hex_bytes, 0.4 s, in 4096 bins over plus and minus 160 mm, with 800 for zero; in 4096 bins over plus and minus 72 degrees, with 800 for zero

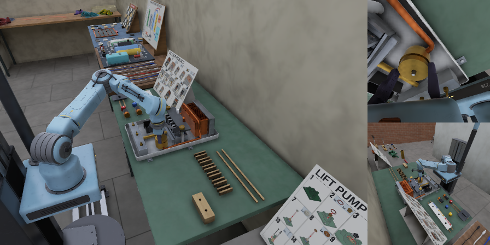R -137 715 888, 1 100 0, -10 0 -99, 63. Base. Camera 772, -2 57 82, 100 3 0

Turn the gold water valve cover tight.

8238138077FB7FD748007800800800
